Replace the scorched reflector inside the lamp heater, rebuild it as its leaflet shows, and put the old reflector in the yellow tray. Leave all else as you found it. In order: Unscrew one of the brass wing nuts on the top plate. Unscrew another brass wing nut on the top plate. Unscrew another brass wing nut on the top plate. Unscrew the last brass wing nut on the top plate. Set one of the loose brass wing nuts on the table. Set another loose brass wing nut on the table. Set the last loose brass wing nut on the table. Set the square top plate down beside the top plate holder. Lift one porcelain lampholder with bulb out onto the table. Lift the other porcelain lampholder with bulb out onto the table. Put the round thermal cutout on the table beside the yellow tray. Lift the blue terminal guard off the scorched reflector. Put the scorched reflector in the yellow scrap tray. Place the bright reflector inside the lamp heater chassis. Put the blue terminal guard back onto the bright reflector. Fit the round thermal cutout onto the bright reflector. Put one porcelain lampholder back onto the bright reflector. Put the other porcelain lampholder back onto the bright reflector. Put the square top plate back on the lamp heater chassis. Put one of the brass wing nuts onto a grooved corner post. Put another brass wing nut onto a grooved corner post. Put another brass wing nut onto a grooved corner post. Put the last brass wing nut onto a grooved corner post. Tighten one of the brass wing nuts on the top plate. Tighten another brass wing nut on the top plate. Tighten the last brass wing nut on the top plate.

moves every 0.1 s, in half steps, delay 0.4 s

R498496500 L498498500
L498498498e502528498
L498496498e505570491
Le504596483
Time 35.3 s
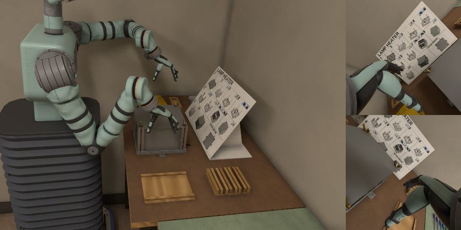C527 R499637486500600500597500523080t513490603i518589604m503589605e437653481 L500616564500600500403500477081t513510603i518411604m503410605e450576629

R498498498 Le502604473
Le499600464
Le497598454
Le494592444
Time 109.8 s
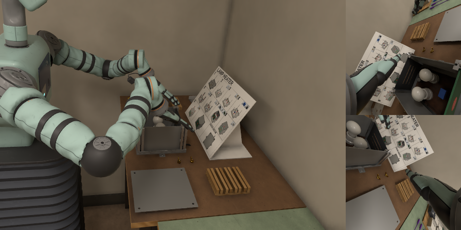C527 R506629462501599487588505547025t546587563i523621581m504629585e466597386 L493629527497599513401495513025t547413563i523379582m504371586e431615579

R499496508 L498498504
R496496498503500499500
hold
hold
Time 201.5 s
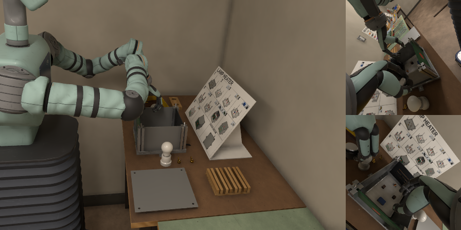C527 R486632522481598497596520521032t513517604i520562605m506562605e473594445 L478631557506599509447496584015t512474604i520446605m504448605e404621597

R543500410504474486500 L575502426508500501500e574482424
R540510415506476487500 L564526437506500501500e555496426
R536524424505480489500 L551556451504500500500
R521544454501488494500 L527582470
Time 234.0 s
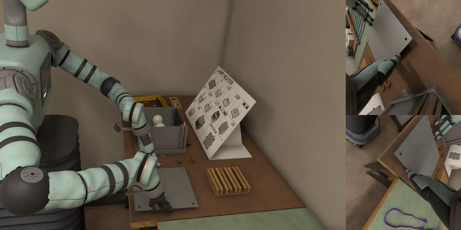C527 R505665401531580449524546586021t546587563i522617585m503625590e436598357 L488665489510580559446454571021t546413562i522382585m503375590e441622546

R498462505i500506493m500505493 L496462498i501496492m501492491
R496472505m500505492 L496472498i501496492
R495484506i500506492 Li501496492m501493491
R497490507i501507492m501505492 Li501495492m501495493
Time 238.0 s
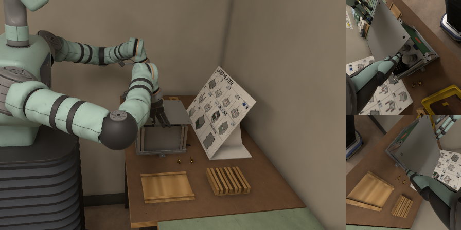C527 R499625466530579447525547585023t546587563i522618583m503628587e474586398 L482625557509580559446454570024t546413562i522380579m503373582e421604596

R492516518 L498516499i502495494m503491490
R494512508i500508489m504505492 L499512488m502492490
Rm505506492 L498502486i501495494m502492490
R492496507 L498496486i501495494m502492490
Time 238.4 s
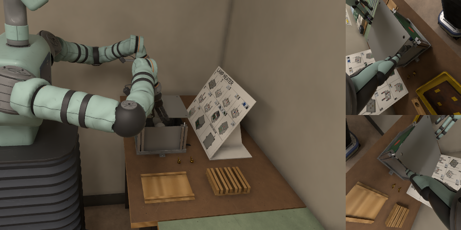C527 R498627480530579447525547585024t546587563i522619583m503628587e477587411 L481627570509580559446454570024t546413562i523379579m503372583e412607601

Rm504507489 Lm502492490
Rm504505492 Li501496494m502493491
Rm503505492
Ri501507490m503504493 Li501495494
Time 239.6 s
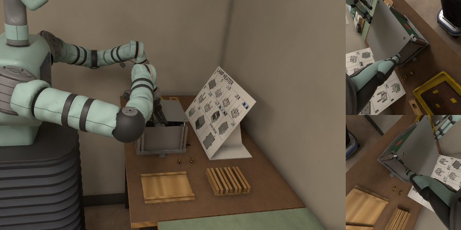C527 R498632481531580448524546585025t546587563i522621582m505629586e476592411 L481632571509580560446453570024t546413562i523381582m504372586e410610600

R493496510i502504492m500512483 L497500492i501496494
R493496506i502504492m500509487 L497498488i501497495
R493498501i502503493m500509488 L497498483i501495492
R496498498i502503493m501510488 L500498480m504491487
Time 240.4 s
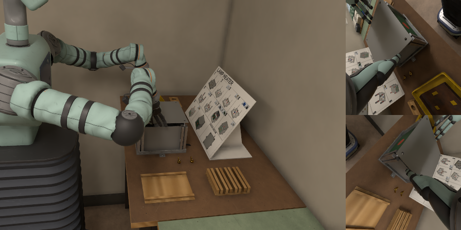C527 R497635481531580448524546585024t546587563i522622579m503626585e476594411 L481635571509580560445454570024t546413562i522380582m502372587e409612600

R491496511i501505489m501510487 L494496493i500497495m504491486
R492496507i501507487m501509488 L494498489i501495492
R493498506i502508487 L495498487i500497495m504492488
R493496506i502508489m501507489 L498498486i501495491
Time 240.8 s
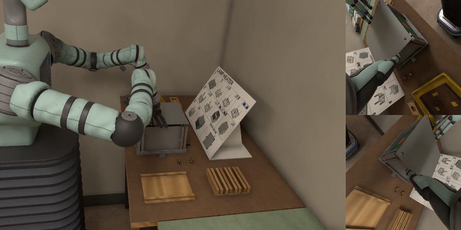C527 R498636481530580448524546585025t546587563i523621581m504628585e476594411 L481636571509580560446453570024t546413562i523379582m504371586e410613599

R495494506m501506491 L499498487i501497494m504491487
R497496512i502508491 L500496491i501495490m504490485
R496498514i502508491m501505492 L500498491
R493500510 L500502491i501496491
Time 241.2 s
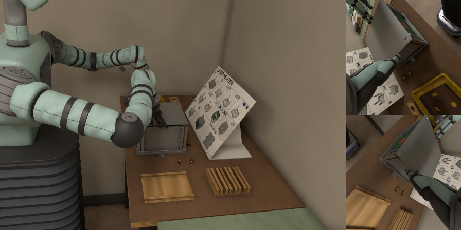C527 R498637480530580448524546585025t546587563i522618579m504631583e475595411 L481636571509579560445453570025t546413562i523379581m503371586e409613599

R493504510i501508491m501506491 L499504488i501493488e501516492
R493504510 L497504488i501493490m503491485
R492500507
R492496507m501506490 L498496486
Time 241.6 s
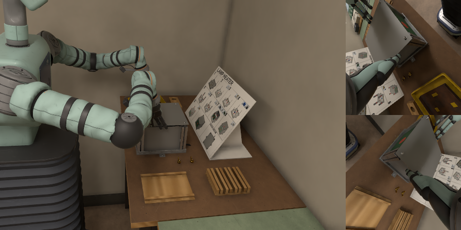C527 R498637480531580448524546585025t546587563i523619580m504630584e475595411 L481637571509579560445453570024t546413562i523381582m504371586e409614599

Ri502508491m501506491 Li501493492m502493488
R494494508 Lm502494489
Ri502506492m502508490
Ri502507490 Li502493493m502494490
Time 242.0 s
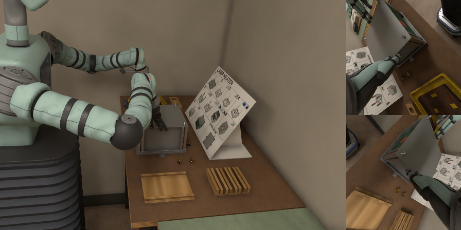C527 R498639481531580448524546585025t546587563i522619581m503629585e475597411 L481639571509579560446453570025t546413562i522381580m505369583e408616599

Rm502507490 Lm501494490
R495494502 L498494490i502494493m501495490
R497496497 L496496498m501495490
R500496491i502506490m501506492 L495496506i502495493m501495490
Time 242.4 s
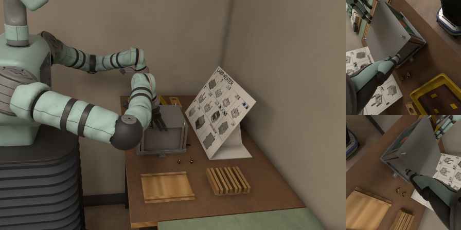C527 R498639481531580448524546585025t546587563i522621581m503629586e475597411 L481639571509580560446453570025t546413562i522380580m505369583e408616599

R500496485m501505492 L494496513i502495494m500496491
R500490485i501503495m500504494 L495492515i502496495m500497492
R502480486i499500500m500500499 L496486518i500499499m499500499
R504466486i499497505m499497505 L498470514i499505507m499504505
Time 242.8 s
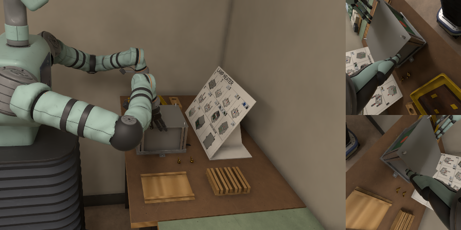C527 R498640480531580448524546585027t546587563i523623578m504630583e475597410 L481640572509580560446454570027t546413562i522378579m505368582e408616599

R502450490i498495507m499494509 L497446507i498506508m498506509
R498454495i499495506 L497448503i499505507m499505508
R497476497i499497504 L498472499
Ri500498502m500498502
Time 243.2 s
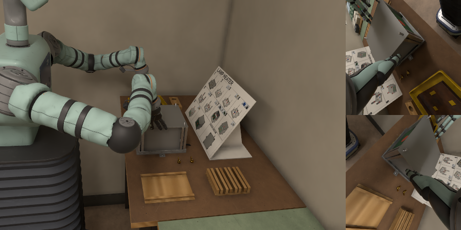C527 R498638477531580449523545586031t546587563i524627572m505635576e474596407 L480638575510580559447455571031t546413562i524373572m505365576e406615600

Lm500501501
R498496499
hold
hold
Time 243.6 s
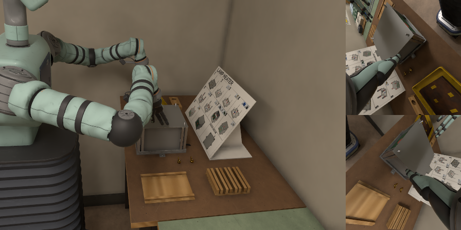C527 R499630476531581450523545586026t546587563i523621580m504630585e475591406 L480630576510580558447455572025t546413562i523379581m504370585e407609603

R498496495 L498496495e505508494
hold
hold
hold
Lt503502501i500502502
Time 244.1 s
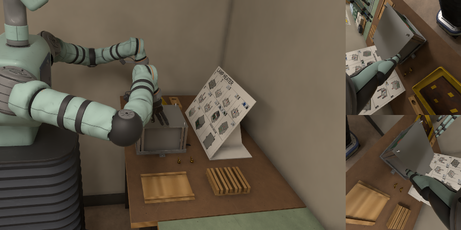C527 R499630476531581449523545586024t546587563i523620581m504628586e475590406 L480630576510580558447455571025t546413562i523379581m504371586e407609603

Lt516516510i499508509m500505505
Lt518540526i498519517m501517514
Lt501564537i498526519m501529517
Lt464578534i498520513m502530514
Lt451565519i499515508m501523507
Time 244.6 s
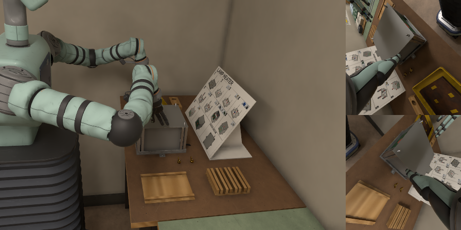C527 R499630476531581449523545586024t546587563i523620581m504628586e475590405 L480630576510581558447455572025t548413563i523380582m504371586e407610602

Lt463540505m501513502
Lt481519498m500506501
hold
Rt503499501i500499502 Lt494503499
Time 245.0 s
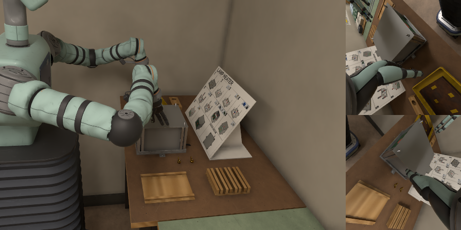C527 R499630476531581449523545586024t546587563i523620581m504628586e475590405 L480630576510580558447455572066t545482603i520405602m505402604e407610602

Rt516484510i499492509m500495506
Rt518460525i498481517m501483514
Rt501436537i498474519m501473517
Rt465422534i499480513m501467514
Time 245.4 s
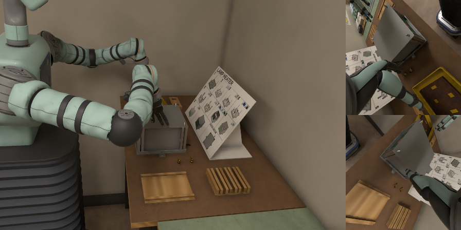C527 R499630476531581449523545586024t546587563i523620581m504628586e475590405 L480630576510580558447455571081t516510604i520410604m506410605e407610602

Rt451436519i499485508
Rt462459505
hold
Rt492492498
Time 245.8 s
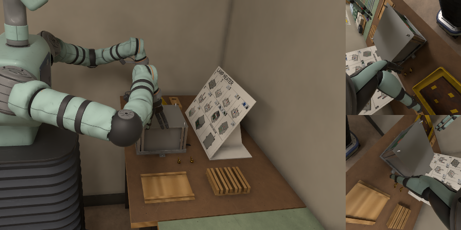C527 R499630476531581449523545586048t562543592i521600599m505608601e475590405 L480630576510580558447455571081t512510603i520410604m505411605e407610602

R506498501504506500500t494507500i500494501m500494500 L508496497496496500500t500495501i500506501m500505500
R523498508513518501500t496511501i500489501m500488500 L523496497487486499500t500489501i500511501m500511500
R534496513519528502500t498512501i500488501m500488500 L537496497482480496500t500489501i500512501m500511500
R535496514522530501500t499509500i500488500m500488500 L541498497480478495500t500488500i500512500m500511500
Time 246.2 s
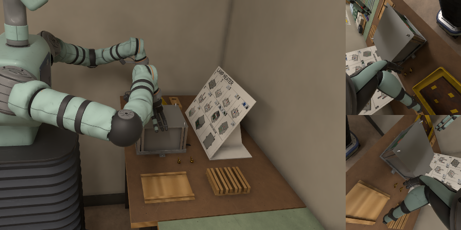C527 R499630476531581449523545586080t518491604i520590604m505590605e475590405 L480630576510580558447455571081t512510603i520410604m505411605e407610602

R536498512522530501500t500506500i500488500m500488500 L543496497478476495500t500489500i500512500m500512500
R536496512522530499500i500489500m500488500e500520511 L540494498478476495500t500488500i500511500m500512500
R535496514521530498500t500502498i500488500m500488500 L540494498478478495500t500487500i500512500m500512500
R535496514522530501500t500507499i500495500m500495500 L541496497478478495500t500498500i500501500m500501500
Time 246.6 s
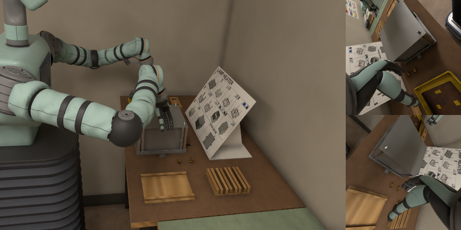C527 R505630479521587455538535585062t513502606i520576606m505578605e475592407 L487630576504587549437464569063t513499605i520424605m505422606e412610599

R535496514522532501500t500511500i500495500m500495500 L541496497478476495500t501491499i500504499m500504499
R535498514522532499500t500507500i500499500m500499500 L540496498480476495500t500499500i500503500m500504500e525510474
R536498512522530499500i500495499m500495499 L540498498480476495500t500496500
R536498512522530499500i500499500m500498500 L541498497478476495500t500496500m500502500
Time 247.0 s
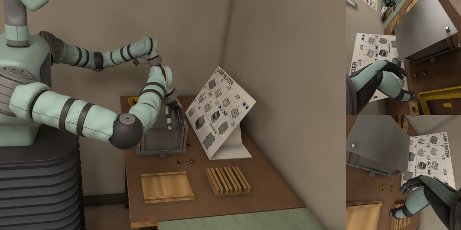C527 R512630482512593464555524580046t513506605i520564606m505565605e475594408 L496630575500593536426476562038t513486605i520436606m505435606e416611597

R534500513521530498500t500501500i500499500m500499500 L540504498479476493500t501486497i499507499m500506498
R534502513520530500500t500510498i500496499m500497499 L538516499481478494500t500499500i500501500m500501500
R534514513522530501500t500502500i500501500m501500500 L536532499483480494500i500499500
R534532513522530499500t500504500i500499500m500498500 L529548498485482495500t499507501
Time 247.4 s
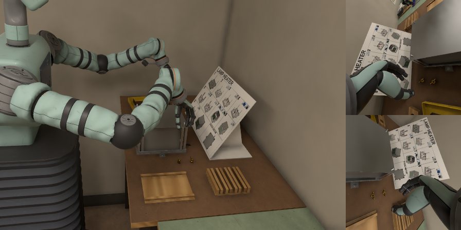C527 R521630486503598478573512567034t513514605i520560605m505561605e475596411 L505631575497598519414488550032t513483605i520439605m505438606e421613592

R526558510518524499500t500498501i500503501m500501501 L519564497488488497500
R514586504510514498500m500501500 L508578497495494498500
R502596501t500499500i500501500 L501580498
R496588498 L496570498
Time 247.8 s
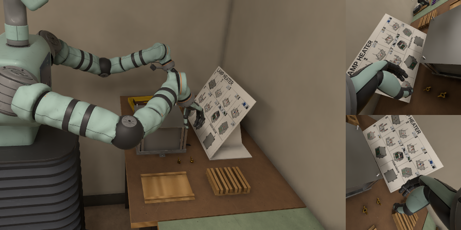C527 R529633490499600493587504550027t513519604i520559605m505559605e475599415 L514636574498600504407497537027t513480604i520440605m505440605e425615587

R496564498 L496548498
R497530497 L496522498
R496508498 L499504497
hold
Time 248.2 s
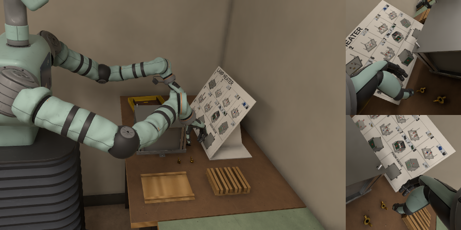C527 R532652491499600500591501542030t513518605i520561605m505560605e472608417 L516654574499600500406499533030t512482604i520439605m505440605e424621583

hold
hold
R497520497500498500500t500501500 L496518498500508500500t500499500i500501500m500501500
R498542495500494500500t500505500i500498500m500498500 L496540500500516500500t501495499i500503499m500503499
